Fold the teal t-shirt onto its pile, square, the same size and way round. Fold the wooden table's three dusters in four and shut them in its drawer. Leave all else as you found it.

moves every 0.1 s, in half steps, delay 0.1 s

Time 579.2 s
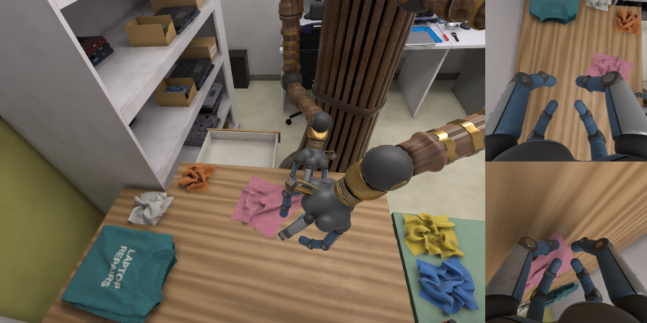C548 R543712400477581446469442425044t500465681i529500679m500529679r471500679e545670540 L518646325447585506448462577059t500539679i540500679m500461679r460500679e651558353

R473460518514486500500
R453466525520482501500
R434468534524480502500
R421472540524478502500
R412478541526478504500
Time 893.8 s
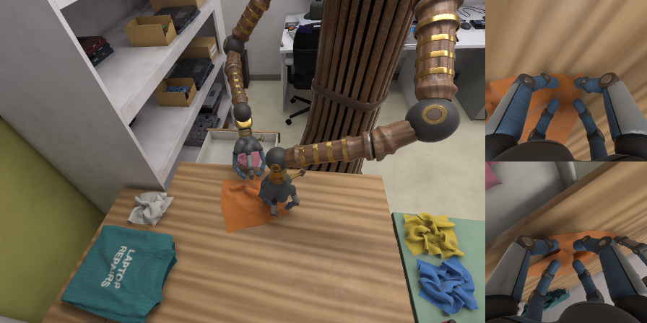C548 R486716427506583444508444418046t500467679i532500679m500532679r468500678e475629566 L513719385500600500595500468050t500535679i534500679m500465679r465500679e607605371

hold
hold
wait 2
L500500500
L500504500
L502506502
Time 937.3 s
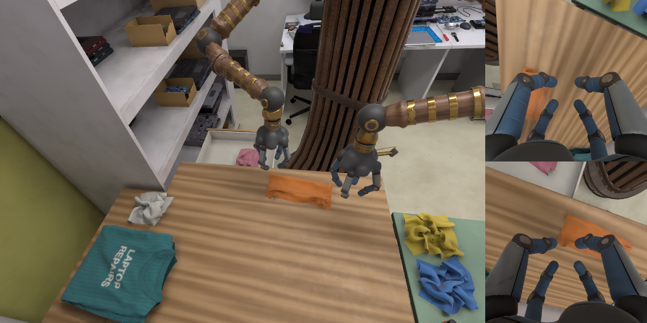C548 R510687418496599490579497439056t500462679i537500679m500537679r463500679e455598511 L576684378496599487579495438055t500537679i537500679m500463679r462500679e670569364

hold
hold
hold
R500498502t500497501i506500501m500503501r494500502
Rt500480505i529500506m500521505r470500506
Rt500454506i560500503m500547506r441500503
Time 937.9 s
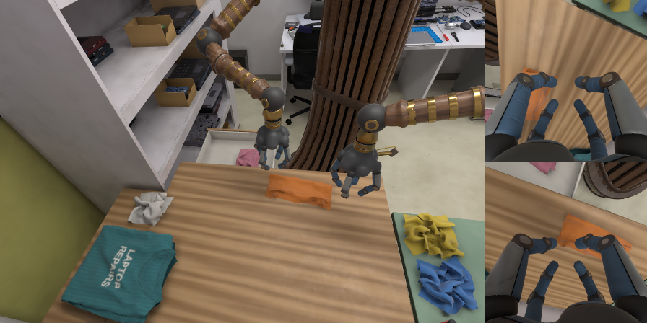C548 R510687418496599490579497439057t500462680i538500680m500538679r462500680e455598510 L576684378496599487579495438055t500537679i537500679m500463679r462500679e670569364

Rt500443500i583500488m500561500r417500488
Rt500452494i569500480m500551494r431500481
Rt500472493i549500476r451500476
Ri525500484r476500484
Ri513500490r487500490
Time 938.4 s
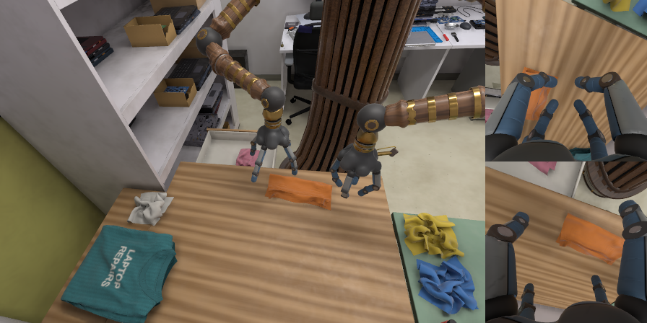C548 R510687418496599490579497439192t500394680i633500668m500605680r367500668e455598510 L576684378496599487579495438055t500537679i537500679m500463679r462500679e670569364

hold
Rt500504500m500498500
R504502501500498500500t500513500m500493500 L502496502500496500500
R511506498500496500500t500513500m500488500 L502496500500494502500
R515506496502494500500t500510500m500489500 L502496498500494502500
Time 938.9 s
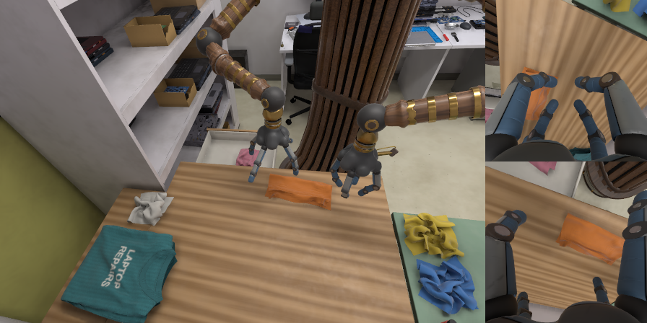C548 R511687418496599490579497439191t500396679i642500661m500606679r354500658e455598510 L577684378496599487579495439055t500537679i537500679m500463679r462500679e670569364

R517506495502494498500t500506500m500489500 L505496497498492502500
R517508493502494498500t500504500m500489500 L505496497498492502500
R517510495502494500500t500504500m500489500 L505494497500492500500
R517510495500492500500t500506500m500489500 L505494497500490500500
R519512493500492500500t500508500m500489500 L505496497500490502500
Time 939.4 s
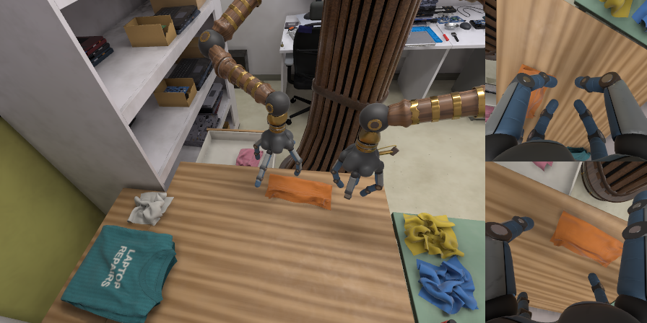C548 R515690416497600492583498444159t500409679i642500661m500587679r354500658e458599505 L577683377495599486584496445055t500537679i537500679m500463679r462500679e673570366

R519512493502492500500t500508500m500489500 L505494497500490502500
R521512493502492500500t500508500m500488500 L507494497500490502500
R521514493502492500500t500507500m500488500 L507494497500488502500
R521516493502490498500t500508500m500488500 L505494495500488502500
R521514493502490498500t500508500m500488500 L505494495500490502500
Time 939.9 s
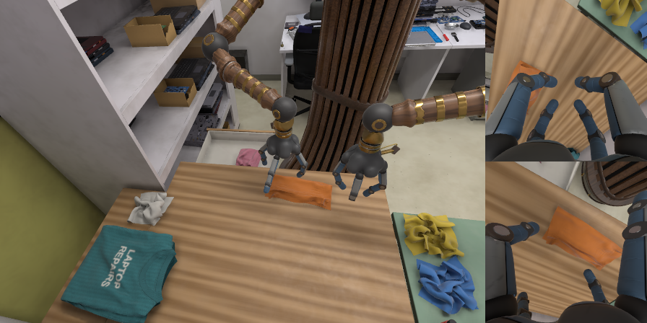C548 R521694413498600494587499451130t500421679i642500661m500570679r354500658e462600500 L579682375495599485589498454055t500537679i537500679m500463679r462500679e676571368

R521514493502492500500t500508500m500488500 L505494497500490502500
R521516493500492500500t500510500m500488500 L505494497500488502500
R521516493500492500500t500512500m500487500 L507494495500488502500
R521516495502492500500t500512500m500487500 L507494495498488502500
R519516495502492498500t500512500m500487500e518498477 L505494497498488502500
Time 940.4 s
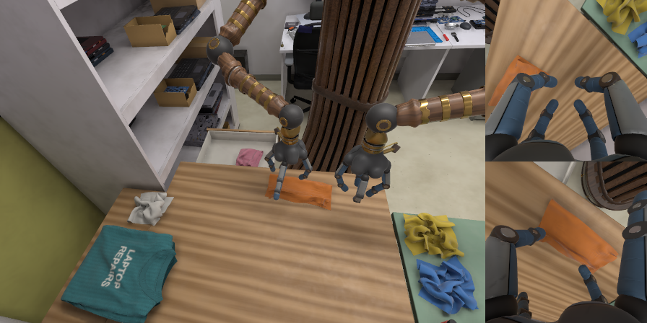C548 R527699410499600496591499458097t500436679i642500661m500552679r354500658e467601495 L580681373495599485593500464055t500537679i537500679m500463679r462500679e680572370

R517516495502494498500t500512500m500494500 L505496497500490502500
R517514495500494500500t500512500m500494500 L505494495500490502500
R519516497500494500500t500512500 L505494495500490502500
R517516497502496500500t500503500m500496499 L505494497500490502500
R517516497502496498500t500509497i501500499m500484494r504500503 L505496497500490502500
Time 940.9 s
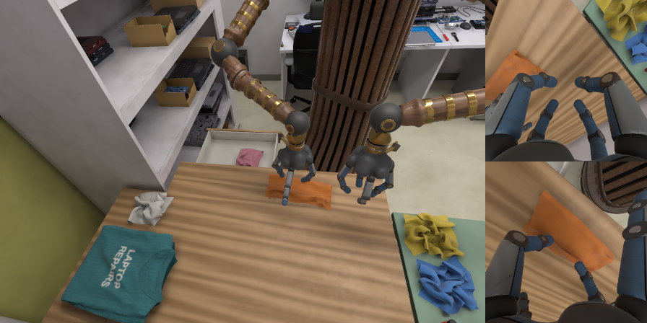C548 R532704408500600498593500465065t500455679i642500661m500539679r354500658e472602490 L582680371495599484597501474055t500537679i537500679m500463679r462500679e682574372

R517516497500496498500t500504500i504500497m500499500r499500500 L505496497500490502500
R514514498500496500500t500506498i503500497m500493498r501500501 L504494499500490502500
R512514498500496500500t500498501i504500496m500507502r498500498 L504494499500492502500
R511512498t500500501i502500498r499500499 L504496499498494500500
R512510500500498500500m500506502 L502496498498494500500
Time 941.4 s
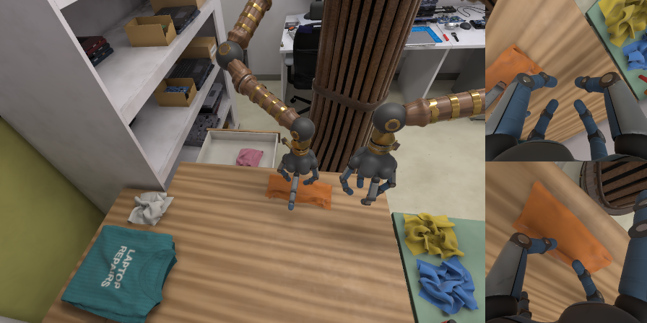C548 R536708407500600500595500468050t500462677i645500659m500532677r355500658e476604487 L583679369494598484599503483055t500537679i537500679m500463679r462500679e685575374

R506506501500498500500
Rt500501500 L502498502500498500500
R500498502 L502498502
hold
hold
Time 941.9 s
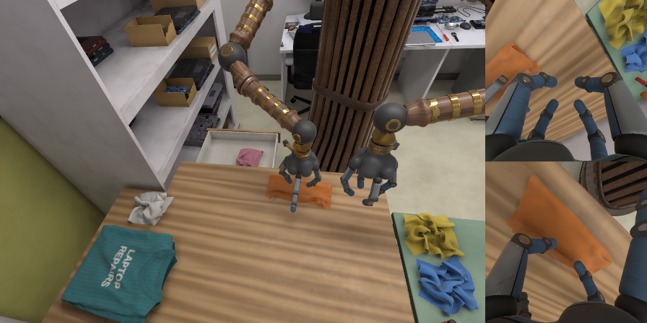C548 R537710406500600500595500469056t500462679i646500658m500537679r354500657e478605486 L583679369495598483599503487055t500537679i537500679m500463679r462500679e685575375

R499508504
R499520504
R499530504
R497534504
R500532502
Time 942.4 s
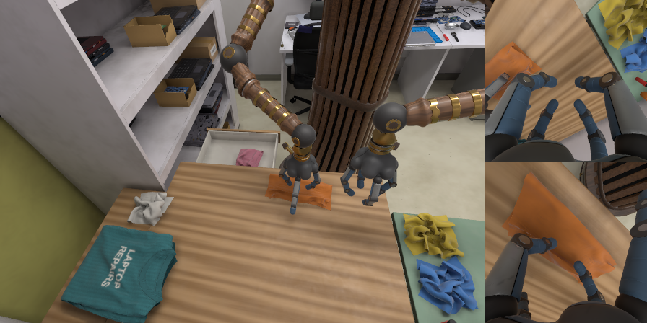C548 R537715407500600500595500469056t500462679i646500658m500537679r354500657e480607486 L583679368495598483599503486055t500537679i537500679m500463679r462500679e685575375

R500526502500500502500e514504490
R499514504
hold
hold
R500500502
R500500502
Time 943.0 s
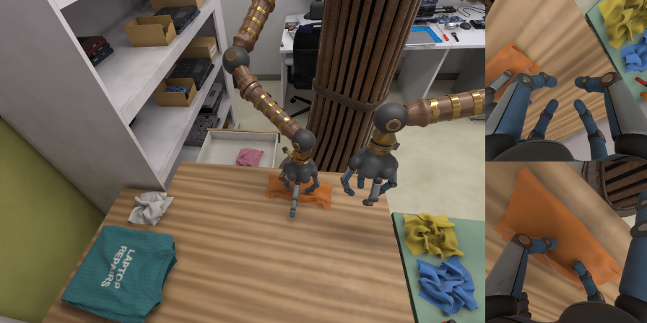C548 R537720407500600500595500469056t500462679i646500658m500537679r354500657e482608485 L583679368495598483599503486055t500537679i537500679m500463679r462500679e685575375

hold
R501502504
R499506504
R500506502
R500506502
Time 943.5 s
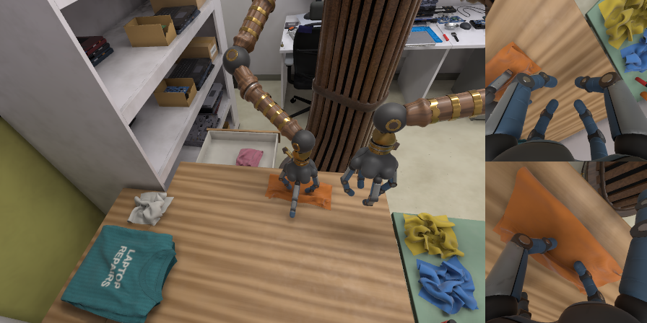C548 R537721407500600500595500469056t500462679i646500658m500537679r354500657e482609485 L583679368495598483599503486055t500537679i537500679m500463679r462500679e685575375

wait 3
R499506504m499501501
hold
Rm499502501
Rt500499501
hold
hold
Rt500504500m499497500
Rt500505500m500496500
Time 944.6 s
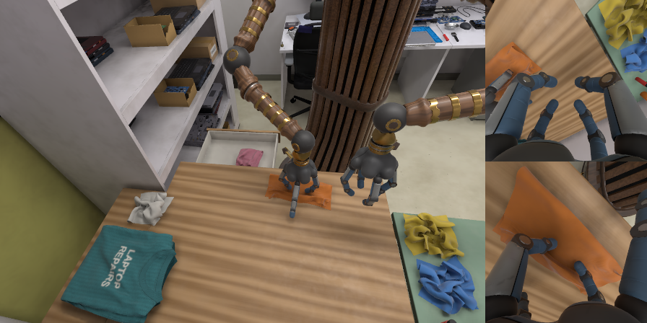C548 R537721406500600500595500469055t500463679i646500658m500537678r354500657e482609485 L583679369495598483599503486055t500537679i537500679m500463679r462500679e685575375

Rt500505500
Rt500504500m500496500
R501504504t500504501m500497501
Rt500504501m500497501
R501506504t500504500m500496500
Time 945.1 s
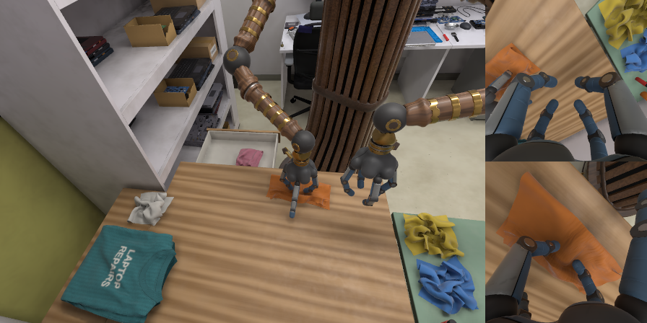C548 R537721406499600500595501469042t500471679i646500658m500532678r354500657e482609485 L583679369495598483599503486055t500537679i537500679m500463679r462500679e685575375

Rt500505500m500496500
Rt500505500m500496500
Rm500496501
Rt500504501
Rt500504501m500496501
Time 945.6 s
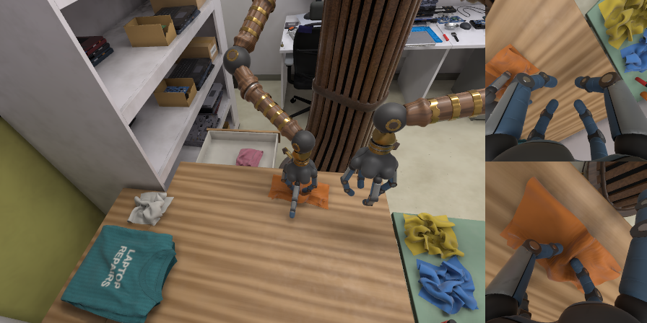C548 R537721406499600500595501469028t500478678i646500658m500526678r354500657e482609485 L583679369495598483599503486055t500537679i537500679m500463679r462500679e685575375

Rt500504500m500496500
Rt500505500m500495500
Rt500505500m500496500
Rm500496501
Rt500504501m500496501
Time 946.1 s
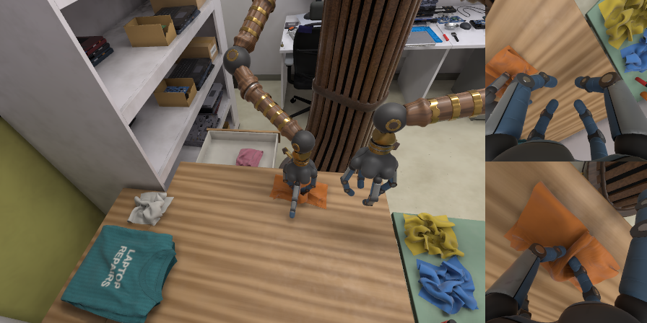C548 R537721406499600500595500469013t500487678i646500658m500519678r354500657e482609485 L583679369495598483599503486055t500537679i537500679m500463679r462500679e685575375

Rt500504500m500496500
Rt500503498m500495497
Rt500515491i495500504m499478487r504500504
Rt500524484i492500506m499465476r507500506
Rt500525482i492500506m499465473r508500506
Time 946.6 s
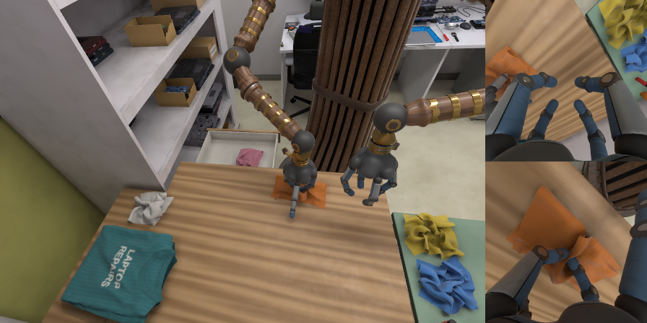C548 R537722406500600500595500469000t500492677i643500660m501512676r356500659e482609485 L583679368495598483599503486055t500537679i537500679m500463679r462500679e685575375

R501506504i492500506r508500506
Ri492500506r508500506
Ri492500505r508500505
Ri492500505r508500505
Ri492500505r508500505
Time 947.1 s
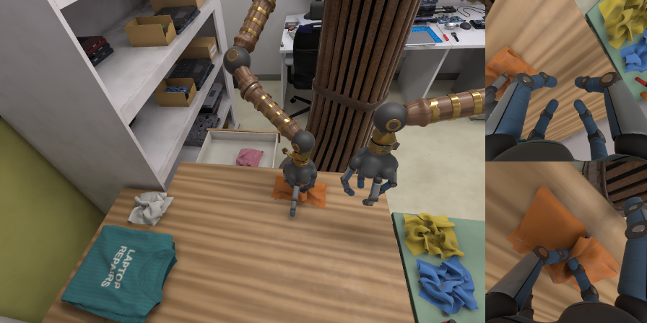C548 R537722406499600500595500469000t500493677i631500669m501512676r369500669e483609485 L583679369495598483599503486055t500537679i537500679m500463679r462500679e685575375

R501508504i492500504r508500505
Ri492500504r509500505
Ri493500504r508500504
R501506504r506500503
Ri495500503r504500502
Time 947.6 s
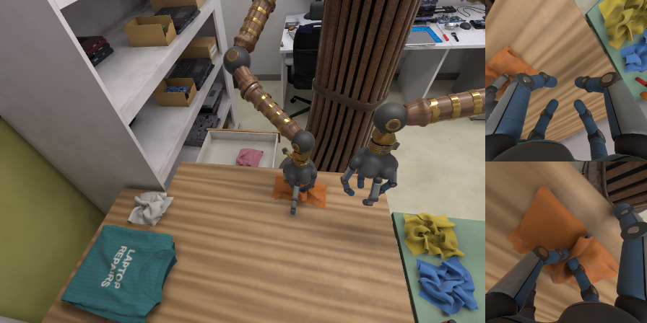C548 R537722406499600500595500469000t500493677i619500675m501512676r381500676e483609485 L583679369495598483599503486055t500537679i537500679m500463679r462500679e685575375

hold
hold
hold
hold
R501508504
hold
hold
R501506504
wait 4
R501498504
R501488504
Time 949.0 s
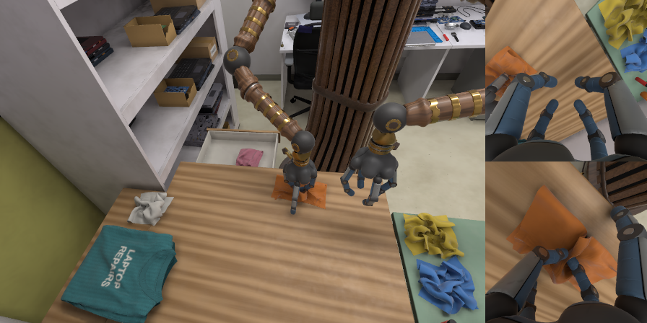C548 R537722406499600500595500469000t500493677i616500677m501512676r384500677e482609485 L583679369495598483599503486055t500537679i537500679m500463679r462500679e685575375

R502476502
R502468502
R500466502
R500466502
R500466502
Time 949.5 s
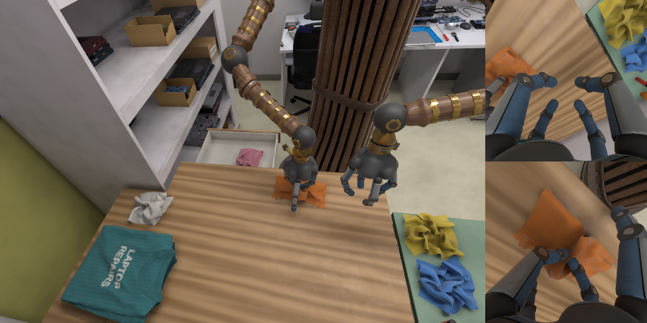C548 R537716407500600500595500469000t500493677i616500677m501512676r384500677e480607486 L583679368495598483599503486055t500537679i537500679m500463679r462500679e685575375

R502468502
R501472504e493484493
R501478504
R500486502
hold
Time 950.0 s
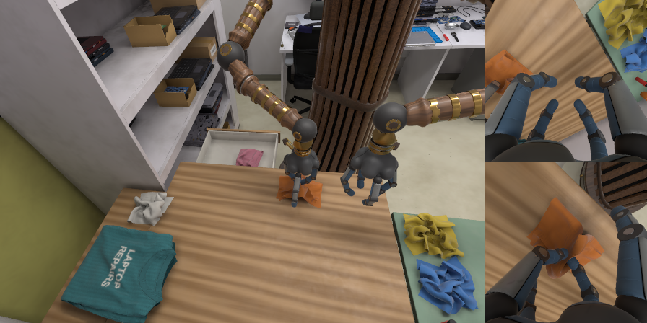C548 R537708407499600500595500469000t500493677i616500677m501512676r384500677e477604485 L583679368495598483599503486055t500537679i537500679m500463679r462500679e685575375

R500498502
hold
hold
hold
R499488504
R499474504
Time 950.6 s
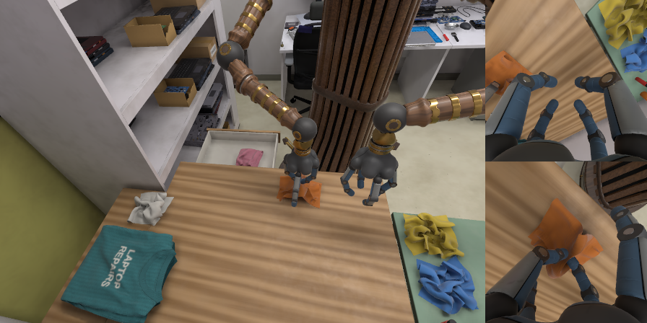C548 R537707407500600500595500469000t500493677i615500677m501512676r384500677e477603485 L583679368495598483599503486055t500537679i537500679m500463679r462500679e685575375

R499466504
R499464504
R499460504
R497458506
R497458506e487478494
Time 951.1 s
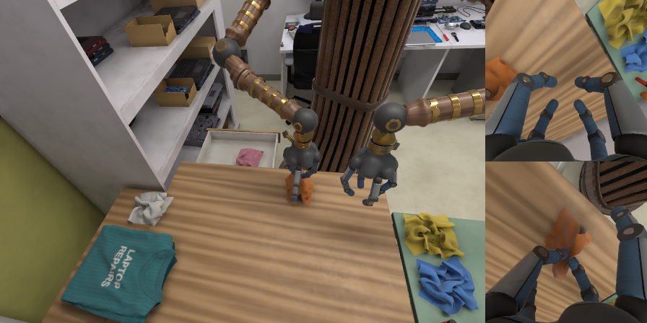C548 R537698407500600500595500469000t500493677i615500677m501512676r384500677e474600486 L583679369495598483599503486055t500537679i537500679m500463679r462500679e685575375

R499458504
R499458504
R499462504500498498500
R499468504
R499472504
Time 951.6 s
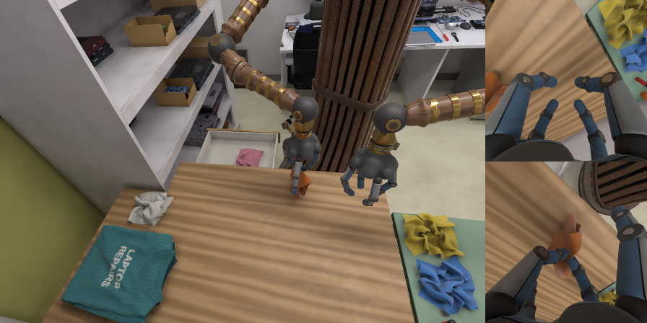C548 R536687408500600500595500470000t500493677i615500677m501512676r384500677e470596486 L583679368495598483599503486055t500537679i537500679m500463679r462500679e685575375

R499482504
hold
hold
hold
hold
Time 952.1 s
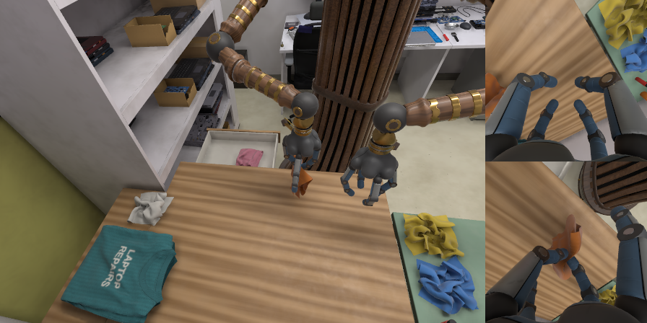C548 R536684408500600500595500470000t500493677i615500677m501512676r384500677e469594486 L583679368495598483599503486055t500537679i537500679m500463679r462500679e685575375

hold
hold
hold
hold
hold
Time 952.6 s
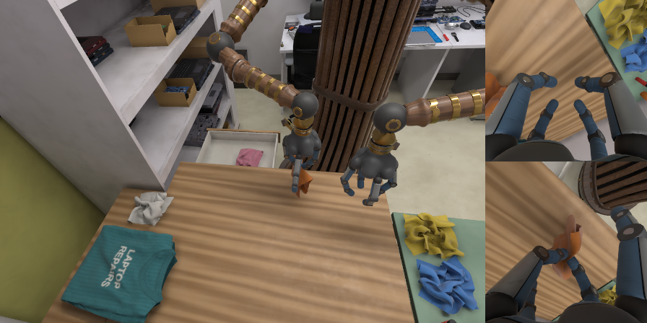C548 R536684408500600500595500470000t500493677i615500677m501512676r384500677e469594486 L583679369495598483599503486055t500537679i537500679m500463679r462500679e685575375

hold
hold
hold
hold
hold
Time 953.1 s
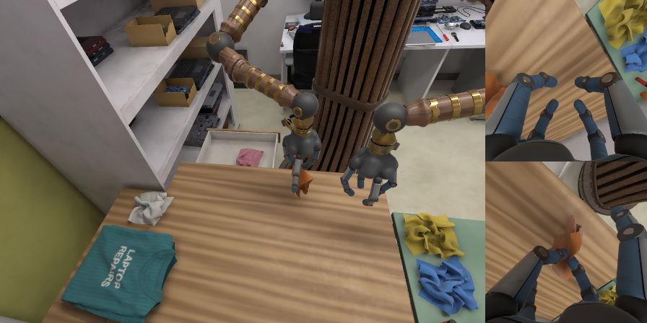C548 R536684408500600500595500470000t500493677i615500677m501512676r384500677e469594486 L583679368495598483599503486055t500537679i537500679m500463679r462500679e685575375

hold
hold
hold
hold
R482498511500508500500
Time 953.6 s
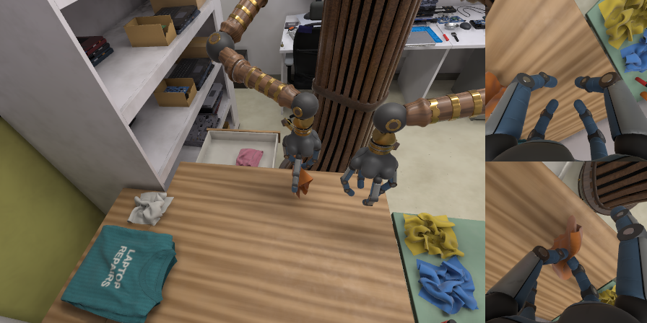C548 R536684408500600500595500470000t500493677i615500677m501512676r384500677e469594486 L583679368495598483599503486055t500537679i537500679m500463679r462500679e685575375

R464496521498514500500
R457494528496516499500e470500538
R455494529496516499500
R451496531496518501500
R448498532496520501500
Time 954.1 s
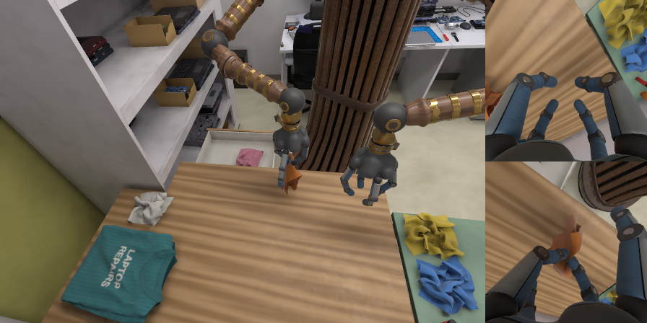C548 R526683413500600497591498458000t500493677i615500677m501512676r384500677e462595494 L583679369495598483599503486055t500537679i537500679m500463679r462500679e685575375

R446496534496522499500
R444496535496522499500e469502556
R441498537496522499500
R439498539496522499500
R437498540496524501500
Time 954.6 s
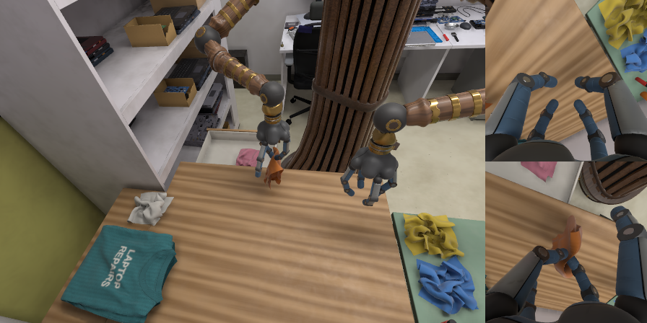C548 R510683423500600493580496440000t500493677i615500677m501512676r384500677e453597511 L583679368495598483599503486055t500537679i537500679m500463679r462500679e685575375

R437498540496526501500
R438500543496526499500m499465473e480502572
R436500544494526497500e481502578
R434500544493528495500e486506585
R434502546491528494500
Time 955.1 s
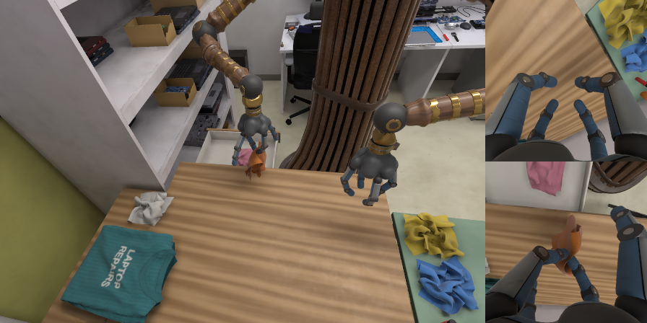C548 R493683434499599488562491422000t500493677i615500677m501512676r384500677e448598533 L583679369495598483599503486055t500537679i537500679m500463679r462500679e685575375

R434500544490528496500
R434502546492528497500
R436504546493528495500
R438504547491528494500
R438504545491526494500e512506579
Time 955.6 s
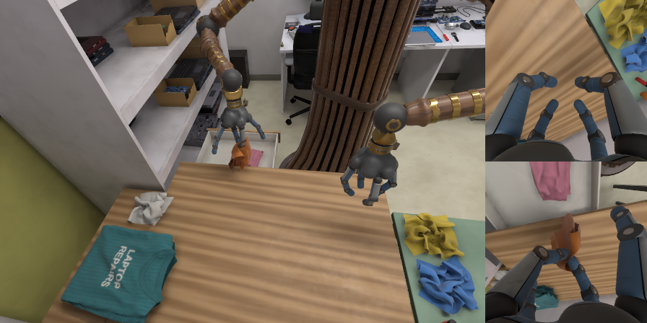C548 R474684446499598480538481409000t500493677i615500677m501512676r384500677e448601558 L583679369495598483599503486055t500537679i537500679m500463679r462500679e685575375

R438506545491526494500e515504573
R440506545490526496500e519506568
R442506543492526497500
R445506542492526497500
R447506540493524495500
